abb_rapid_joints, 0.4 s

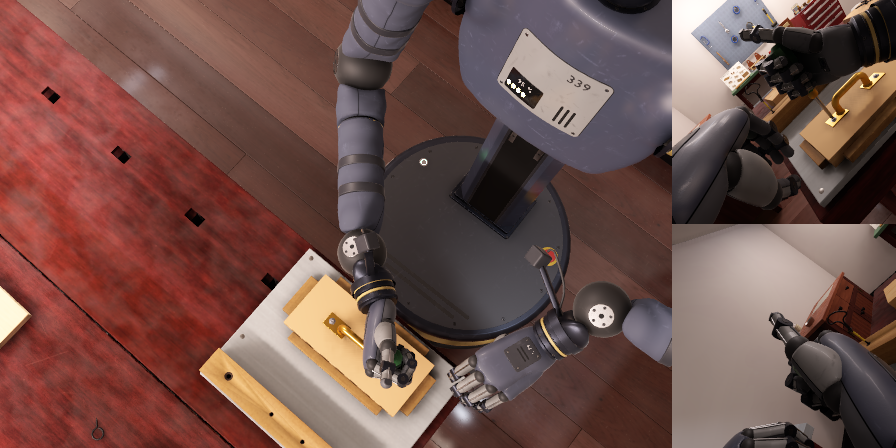R joints 6 10 -39 96 130 -17 -25, 456 114 158, -4 98 17, 99 2 11, 0, tips 68 94 79, 22 38 69, 6 33 57, -12 32 50, -27 33 47. L joints 34 64 -82 138 -17 -55 80, 401 151 75, 35 -13 -93, -87 33 -37, 20, tips 15 -29 125, 21 -64 125, 4 -64 125, -12 -65 122, -28 -67 110. Torso joints 810. Base. Camera 600 56 1197, -22 -17 -96, -63 77 1
T_ROB_R: MoveAbsJ [6.2,10.4,-39.0,95.9,130.0,-17.1,-24.8], vmax, fine, tool0;
T_ROB_R: g_MoveTo 0.0;
T_ROB_R: Set_thumb [67.9,94.2,78.7];
T_ROB_R: Set_index [21.9,37.7,68.8];
T_ROB_R: Set_middle [5.6,32.8,56.7];
T_ROB_R: Set_ring [-11.9,32.4,49.8];
T_ROB_R: Set_little [-27.0,33.2,47.1];
T_ROB_L: MoveAbsJ [34.0,64.4,-81.7,137.6,-17.0,-54.9,80.4], vmax, fine, tool0;
T_ROB_L: g_MoveTo 20.2;
T_ROB_L: Set_thumb [14.8,-29.1,124.6];
T_ROB_L: Set_index [21.1,-64.2,125.1];
T_ROB_L: Set_middle [4.1,-64.5,125.3];
T_ROB_L: Set_ring [-12.5,-64.9,121.7];
T_ROB_L: Set_little [-27.9,-66.7,109.7];
Set_torso [810.5];
Set_base [0.0,0.0,0.0];

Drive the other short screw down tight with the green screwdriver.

T_ROB_R: MoveAbsJ [24.8,16.7,-48.0,81.3,137.6,-50.1,-12.9], vmax, fine, tool0;
T_ROB_R: Set_thumb [64.4,95.8,79.4];
T_ROB_R: Set_index [22.0,39.7,63.3];
T_ROB_R: Set_middle [4.7,38.6,54.9];
T_ROB_R: Set_ring [-11.9,35.2,47.5];
T_ROB_R: Set_little [-27.8,35.8,45.4];
T_ROB_L: MoveAbsJ [33.9,64.7,-81.7,137.5,-17.2,-54.5,80.7], vmax, fine, tool0;
Set_base [-0.1,-0.1,0.0];
